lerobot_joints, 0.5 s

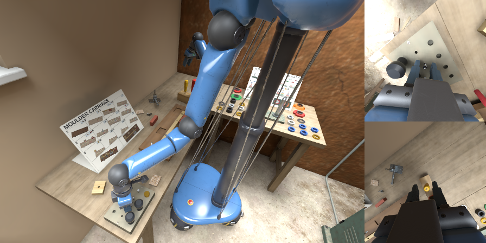R joints 34 7 123 4 -108 -8, 443 -442 322, 34 -15 -93, -41 -91 0, 36. L joints 60 9 74 0 -82 -15, 282 562 53, 0 0 -100, 70 -71 0, 28. Torso joints 845. Base. Camera -20 810 814, 26 -73 -63, -92 -40 8
{"right_j1.pos": 33.8, "right_j2.pos": 6.6, "right_j3.pos": 123.4, "right_j4.pos": 3.8, "right_j5.pos": -108.4, "right_j6.pos": -7.7, "right_grip.pos": 39, "left_j1.pos": 59.6, "left_j2.pos": 8.7, "left_j3.pos": 73.5, "left_j4.pos": -0.2, "left_j5.pos": -82.1, "left_j6.pos": -15.1, "left_grip.pos": 30, "t1.pos": 845.0, "forward.pos": 0.0, "left.pos": 0.0, "turn_left.pos": 0.0}

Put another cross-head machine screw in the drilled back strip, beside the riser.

{"right_j1.pos": 33.9, "right_j2.pos": 6.6, "right_j3.pos": 123.4, "right_j4.pos": 3.8, "right_j5.pos": -108.3, "right_j6.pos": -7.7, "right_grip.pos": 39, "left_j1.pos": 59.6, "left_j2.pos": 8.3, "left_j3.pos": 75.6, "left_j4.pos": -0.2, "left_j5.pos": -83.9, "left_j6.pos": -15.1, "left_grip.pos": 0, "t1.pos": 845.1, "forward.pos": 0.0, "left.pos": 0.0, "turn_left.pos": 0.0}
